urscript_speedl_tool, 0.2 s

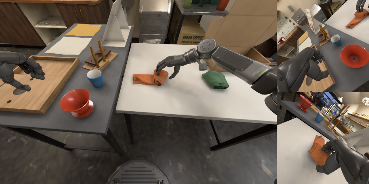R 149 405 444, -24 97 5, -95 -25 19, 56, tips 15 11 124, 21 82 125, 4 82 125, -13 83 122, -28 85 109. L -360 260 252, 0 100 0, -21 0 -98, 39, tips 15 -20 124, 21 -74 125, 4 -73 126, -13 -74 122, -27 -76 109. Base. Head 0 43. Camera 423, 0 78 62, 100 0 0

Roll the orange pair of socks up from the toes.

speedl(in_tool([0.008, 0.009, 0.081, 0.00, 0.00, 0.03]), a=5) # right
rq_move(109) # right
set_thumb([0.000, 0.010, 0.000]) # right
set_index([0.000, -0.005, 0.001]) # right
set_middle([0.000, 0.000, 0.000]) # right
set_ring([0.000, -0.008, 0.000]) # right
set_little([0.000, -0.005, 0.000]) # right
speedl(in_tool([0.000, 0.000, 0.000, 0.00, 0.00, 0.00]), a=5) # left
rq_move(153) # left
set_thumb([0.000, 0.000, 0.000]) # left
set_index([0.000, 0.000, 0.000]) # left
set_middle([0.000, 0.000, 0.000]) # left
set_ring([0.000, 0.000, 0.000]) # left
set_little([0.000, 0.000, 0.000]) # left
set_base([0.000, 0.000, 0.00])
set_head([0.00, 0.00])
